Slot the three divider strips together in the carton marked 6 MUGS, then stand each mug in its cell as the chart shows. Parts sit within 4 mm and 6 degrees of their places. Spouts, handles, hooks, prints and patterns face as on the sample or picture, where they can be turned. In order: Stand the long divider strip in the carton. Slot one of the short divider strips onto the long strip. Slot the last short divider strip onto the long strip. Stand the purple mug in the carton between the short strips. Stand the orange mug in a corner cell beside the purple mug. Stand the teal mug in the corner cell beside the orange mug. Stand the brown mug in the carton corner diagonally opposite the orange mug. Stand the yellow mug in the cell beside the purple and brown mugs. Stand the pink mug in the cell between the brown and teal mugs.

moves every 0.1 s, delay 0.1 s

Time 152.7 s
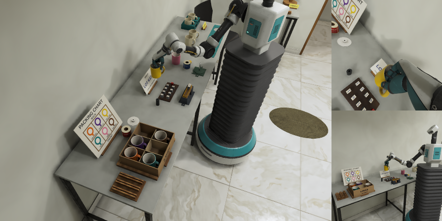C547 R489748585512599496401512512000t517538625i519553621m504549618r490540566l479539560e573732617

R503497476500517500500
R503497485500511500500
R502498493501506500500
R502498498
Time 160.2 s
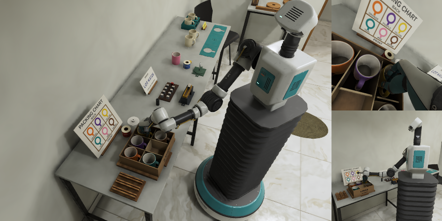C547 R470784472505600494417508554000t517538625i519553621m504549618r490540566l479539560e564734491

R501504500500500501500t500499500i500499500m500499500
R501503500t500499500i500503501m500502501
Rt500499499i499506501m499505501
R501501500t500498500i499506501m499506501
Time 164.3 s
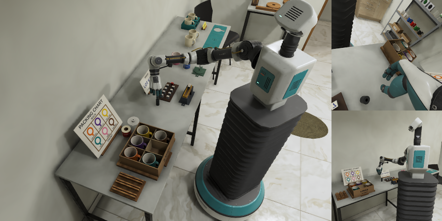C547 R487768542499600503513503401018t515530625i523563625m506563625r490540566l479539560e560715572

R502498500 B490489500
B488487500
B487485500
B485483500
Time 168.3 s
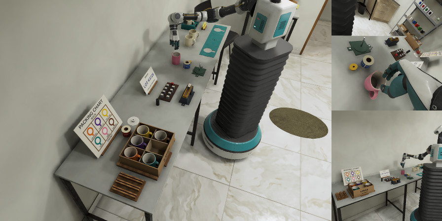C547 R522768686499600503513503401018t515530625i523563625m506563625r490540566l479539560e594715715

B494494500
B496496500
hold
hold
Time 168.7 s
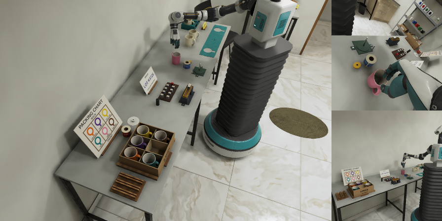C547 R523768689499600503513503401018t515530625i523563625m506563625r490540566l479539560e595715719

hold
hold
hold
hold
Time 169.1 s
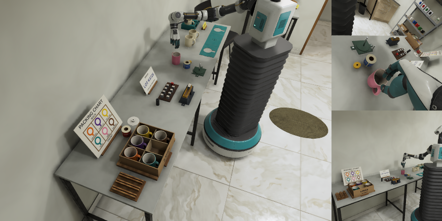C547 R522768689499600503513503401018t515530625i523563625m506563625r490540566l479539560e595715719

R502503499t500496500i500504500m500504500
R502509497
R502516496500501500500
R502519496
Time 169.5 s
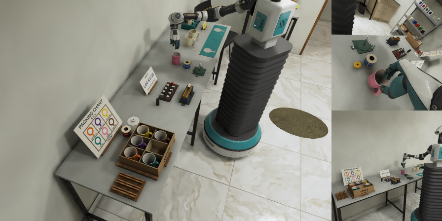C547 R523771689499600503513503401024t515527625i523566625m506566625r490540566l479539560e595717718

R502516497501501500500
R502511497
hold
R502500499
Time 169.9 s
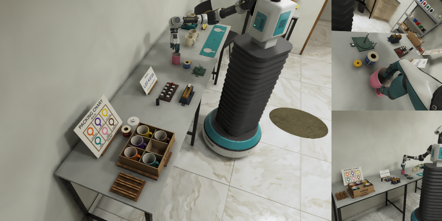C547 R523778688500600504512504401026t515526625i523567625m506567625r490540566l479539560e596720714

hold
hold
hold
R501499500
R501502500
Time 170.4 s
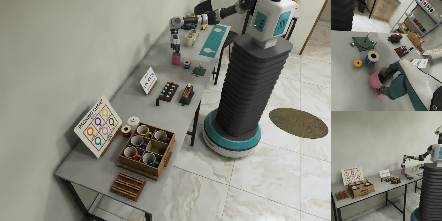C547 R523778688499600504512504401026t515526625i523567625m506567625r490540566l479539560e596720714

R501504500
R501504499
R501504499
R501504499
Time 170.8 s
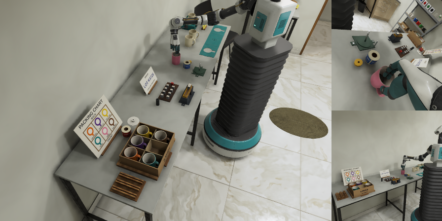C547 R523780688500600504512504401026t515526625i523567625m506567625r490540566l479539560e596721713

R501504499
R501504499
R501504500
R501504500500500500500
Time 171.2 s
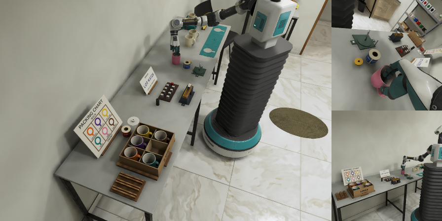C547 R523783688500600504512504401026t515526625i523567625m506567625r490540566l479539560e596722712

R501504499
R502504499
R502502499
hold
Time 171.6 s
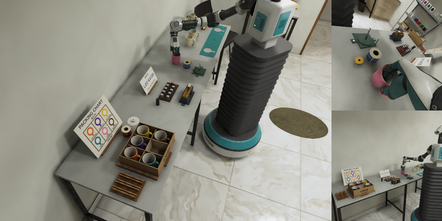C547 R523785688500600503512503401026t515526625i523567625m506567625r490540566l479539560e595723711

hold
hold
Rt502517498i498492500m498490499
Ri498484495m498484493
Ri498484495m499485493
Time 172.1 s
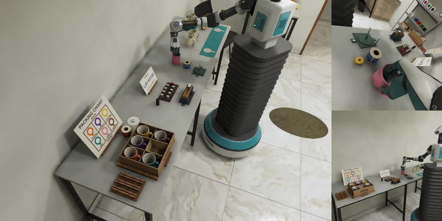C547 R523786688500600503512504401021t515529625i523566626m506565625r490540566l479539560e595723710

Rt501514497i498484493m500485491
Rt501518496i498485492m501486490
R501498499t501523493i499485492m501487490
Rt501528490i500486492m502489491
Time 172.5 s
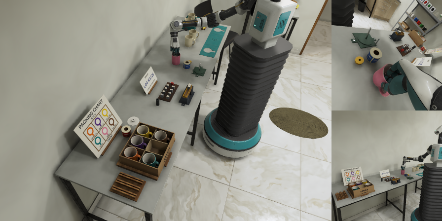C547 R523786688500600503512504401000t516536625i520552621m503550618r490540566l479539560e595723711

Rt501532486
Rt499533485
Rt499534484
hold
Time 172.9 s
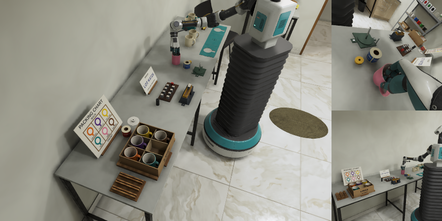C547 R523786688500600504512504401000t517536626i524551621m504550618r490540566l479539560e595723710

hold
R501490500
R501480500
R501466499
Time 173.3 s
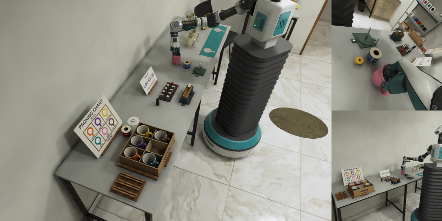C547 R523785688500600504512504401000t517536626i524551621m504551618r490540566l479539560e595723711

R502455499
R501447499499501500500
R501447497500504500500
R500458490500513500500
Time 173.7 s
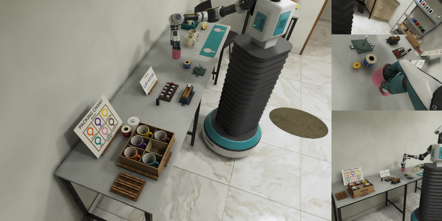C547 R523768688499600504511504401000t517536626i524551621m504551618r490540566l479539560e596716719

R499473482500522500500
R499486477500528500500
R498494475500530500500
R498497475500530500500
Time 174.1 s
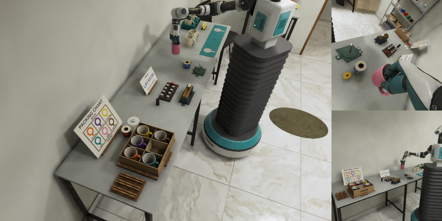C547 R522756682501600505484505401000t517536626i524551621m504551618r490540566l479539560e599708728

R498498475500530500500
R498498475500530500500
R498498475500530500500
R498497476500530499500
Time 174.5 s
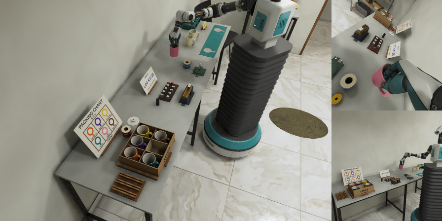C547 R521756672503600505444506417000t517536626i524551621m504551618r490540566l479539560e603714726

R498497476501530499500
R498498475501530500500
R497498475501530500500
R498498476501530499500
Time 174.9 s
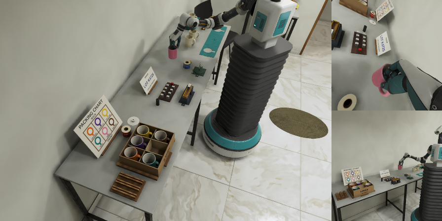C547 R520756661506600503412507453000t517536626i524551621m504551618r490540566l479539560e605735703

R498498476501530499500
R498498477501530499500
R498498477501529499500
R499498477501529499500
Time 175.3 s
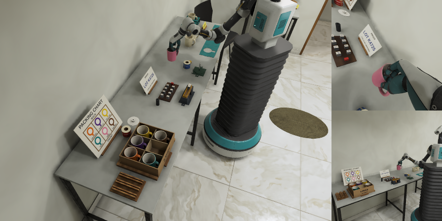C547 R519756652508600500401508490000t517536626i524551621m504551618r490540566l479539560e605743681

R499499476501530499500
R498498476501530500500
R498498477501529500500
R499498477500530499500
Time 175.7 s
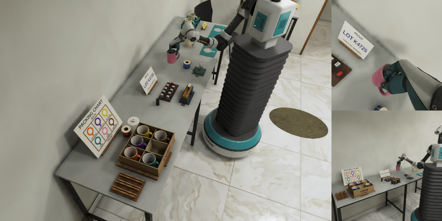C547 R518756642509600496406509532000t517536626i524551621m504551618r490540566l479539560e604743657

R499498477500529499500
R499497479500527500500
R500497481500524500500
R500497486500518500500
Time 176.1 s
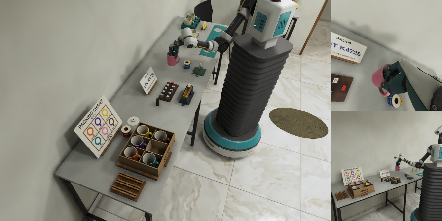C547 R516756633508599493427511568000t517536626i524551621m504551618r490540566l479539560e601737642

R500497491500511500500
R501498496500505500500
hold
hold
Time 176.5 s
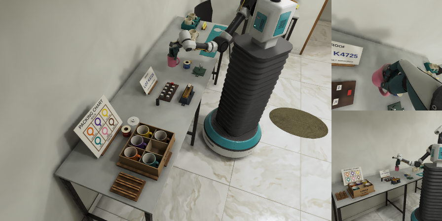C547 R516756628506599491441511580000t517536626i524551621m504551618r490540566l479539560e599733637

hold
B501501500
B504504501
B509509502
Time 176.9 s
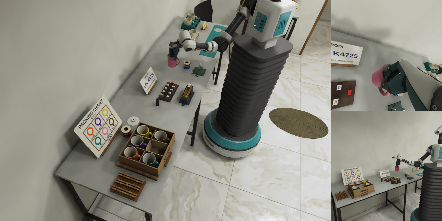C547 R516756628507599491441511580000t517536626i524551621m504551618r490540566l479539560e599733637

R501497498501500500500 B514515503
B518519504
B523523505
B527528506
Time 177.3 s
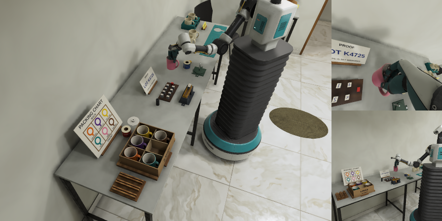C547 R514756617507599492440511580000t517536626i524551621m504551618r490540566l479539560e597733628

B530532507
B534536507
B537539508
B540542509
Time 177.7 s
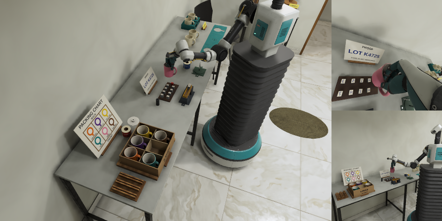C547 R509756595507599492439511578000t517536626i524551621m504551618r490540566l479539560e592733609

B542544509
B545547510
B546549510
B548550510
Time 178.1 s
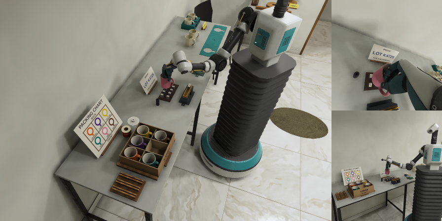C547 R503756563507599492436511576000t517536626i524551621m504551618r490540566l479539560e586733581

B548550511
B549552511
B548552511
B548551510
